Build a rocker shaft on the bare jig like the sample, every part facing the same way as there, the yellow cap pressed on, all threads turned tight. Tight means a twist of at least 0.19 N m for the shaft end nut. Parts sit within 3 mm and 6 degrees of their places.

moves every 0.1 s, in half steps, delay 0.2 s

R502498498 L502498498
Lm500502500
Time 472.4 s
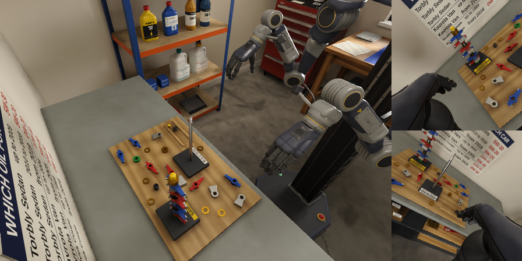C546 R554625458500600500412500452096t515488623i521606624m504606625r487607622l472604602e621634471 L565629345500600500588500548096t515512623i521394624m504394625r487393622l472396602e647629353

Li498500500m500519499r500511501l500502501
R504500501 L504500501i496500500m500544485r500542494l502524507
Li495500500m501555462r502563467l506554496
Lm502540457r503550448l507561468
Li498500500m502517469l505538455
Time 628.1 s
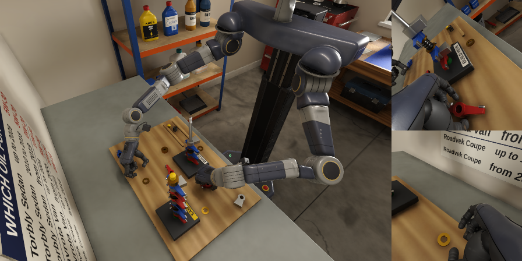C546 R445690370540588475446500416021t516521606i517571607m506543573r490540565l478539559e474635475 L516695361500600500565500424024t515481624i515426625m507456574r490460565l479461559e606646346

L500474500500506500500
L498468493500512500500e482476484
L492464487500514500500e475470479
L492466484500512500500
L492474487500510500500
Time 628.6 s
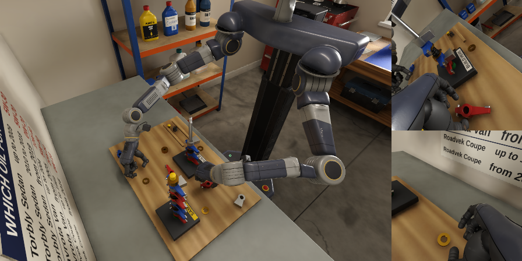C546 R445690370540588475446500416022t516521606i517573608m506543574r490540566l478539560e474635475 L515688360500600499560500420024t515481624i515426625m507456574r490460566l479460559e605643344

L496484492
L501494498500502500500
hold
hold
L508526516500494500500
L516550529500488500500
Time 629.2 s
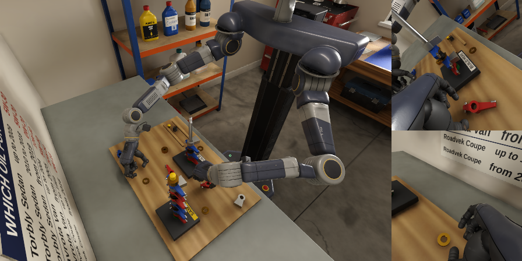C546 R445690370540588475446500416022t516521606i517573608m506543574r490540566l478539560e473635475 L514683357500600500555500417024t515481624i515426625m507456574r490460566l479460559e601639341

L513550522
L507538508
L502528501
L500518500e497500500
hold
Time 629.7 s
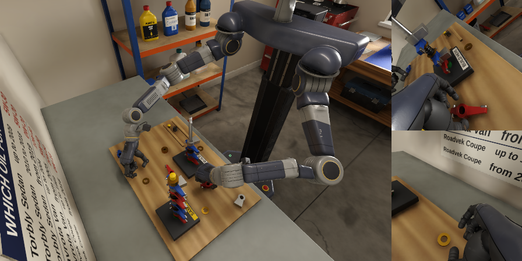C546 R445689371540588475446500416022t516521606i517573608m506543574r490540566l478539560e474635475 L516694361500600500560500420024t515481624i515426625m507456574r490460566l479460559e605646346

L502500501
hold
hold
Lt500496500i500504500
hold
Lt500496500i500504500
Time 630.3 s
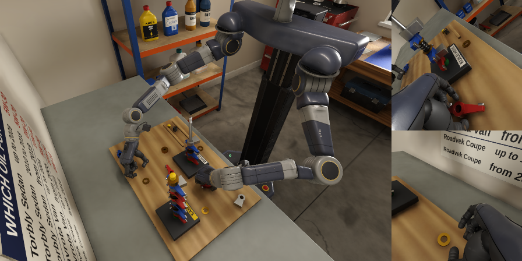C546 R445690370540588475446500416022t516521606i517573608m506543574r490540566l478539560e474635475 L516696361500600500560500420023t515480624i515427625m507456574r490460566l479460559e605645345

Lt500497500i500504500
Lt500497500i500504500
Li500504500
Lt500497500i500504500
Lt500497500i500504500
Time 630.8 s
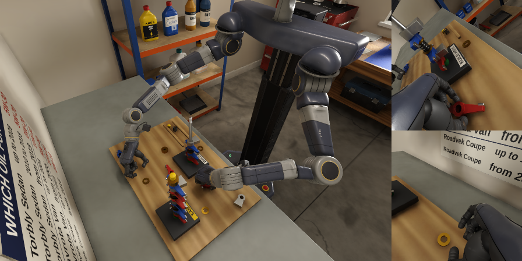C546 R445690370540588475446500416022t516521606i517573608m506543574r490540566l478539560e474635475 L516696361500600500560500420015t515475624i515433625m507456574r490460566l479460559e605645345

Lt500497500i500505500
Lt500501500i500501500
Lt500496499i501505498m499500499r500500499
Lt500491498i501509497m500500497r500500497l500500497
Lt501489497i502510497
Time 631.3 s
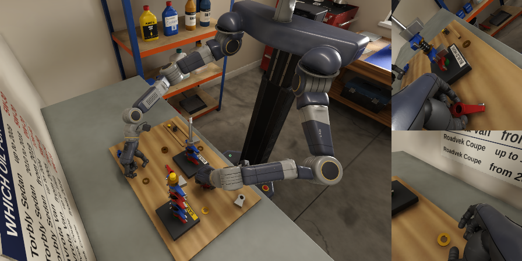C546 R445690370540588475446500416022t516521606i517573608m506543574r490540566l478539560e474635475 L516696361500600500560500420013t515474624i515436626m507456574r490460566l479460559e605645345

Li501509498m500500497r500500497
L502494501t501489498m500500497r500500497l500500498
L502486501i501510497m500500497l501499498
L502486501m500500497r500500497l501499498
L500496503m500500497r500500497l500499498
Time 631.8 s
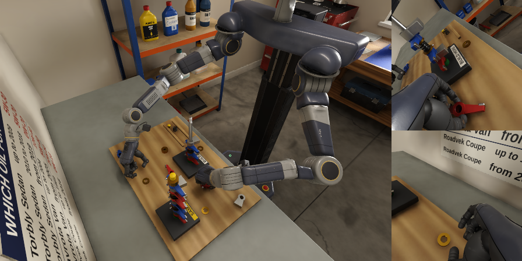C546 R445690370540588475446500416022t516521606i517573608m506543574r490540566l478539560e474635475 L516695361500600500560500420011t515472624i515437625m507456569r491460561l479460555e605645345

L500504503
L500508503m500500497r499499498l500500498
L500506503
hold
L502500501m500499498r500499499l500499499
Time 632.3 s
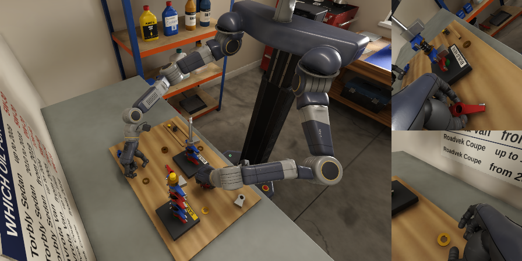C546 R445690370540588475446500416022t516521606i517573608m506543574r490540566l478539560e474635475 L515696361500600500560500420011t515472624i515437625m507456565r490459558l479459552e605645345

hold
hold
Lt500495499i501505499
Lt500501500i500501500m500501501l500501500
Lt500502500i500499500
